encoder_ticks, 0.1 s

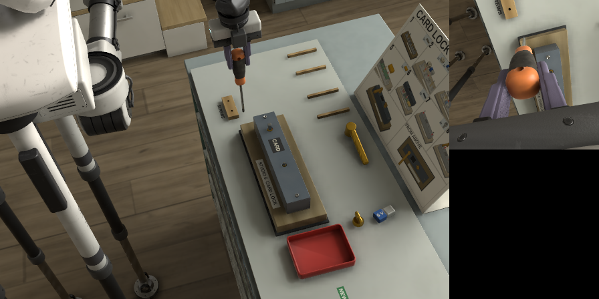R joints -84 105 66 127 63 99 43, 565 97 1101, 0 -1 -100, 100 -1 0, 31. Torso joints 666. Base. Camera 374 -911 2013, 8 64 -77, 97 -24 -10
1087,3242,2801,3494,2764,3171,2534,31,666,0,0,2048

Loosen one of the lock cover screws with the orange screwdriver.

1121,3244,2789,3467,2758,3192,2718,23,666,0,0,2048
